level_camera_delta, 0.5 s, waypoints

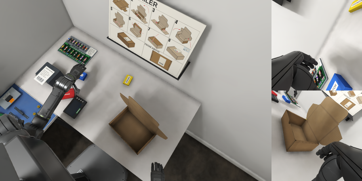R 87 980 -58, 2 98 17, 8 -17 98, 78, tips 12 -6 105, 18 85 106, 3 85 105, -11 85 102, -24 84 88. L -352 1019 524, -18 90 40, -57 23 -79, 73, tips 12 4 105, 18 -82 106, 3 -82 105, -10 -82 102, -23 -82 89. Base. Camera 1112, 0 93 37, 100 0 0

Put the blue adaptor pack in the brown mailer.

R500500500500500500500t500500500i500500500m500500500r500500500l500500500 L477528526497479497499t500499500i500500500m500500500r500500500l500500500 B500500500
